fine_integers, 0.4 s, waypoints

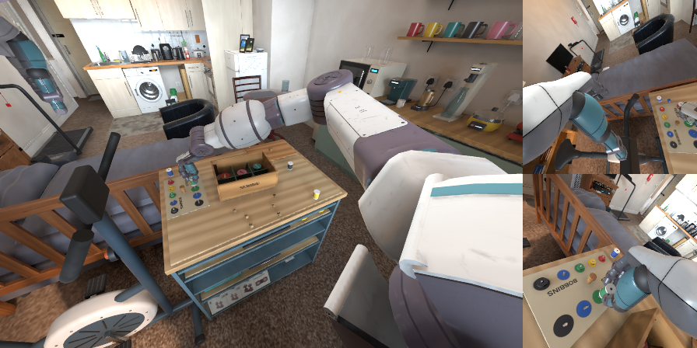R 829 -286 85, 0 0 -100, 99 14 0, 18, tips 22 38 153, 34 76 154, 9 77 154. L 831 -41 491, 0 0 -100, -100 0 0, 119, tips 22 14 152, 30 -130 154, 6 -130 154. Camera 178 -62 622, 52 -56 -64, -73 -68 0
82910,-28603,8547,20632,23677,-19,1840,2161,3760,15295,3383,7630,15436,946,7651,15446,83136,-4113,49147,-22213,22176,-49,11900,2154,1353,15194,2991,-12962,15359,582,-13014,15447

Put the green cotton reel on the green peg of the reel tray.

83069,-28515,7594,20535,23768,54,352,2243,4648,15091,3308,7244,15332,919,7154,15255,83124,-4112,49117,-22233,22205,4,11900,2154,1353,15194,2991,-12962,15359,582,-13014,15447
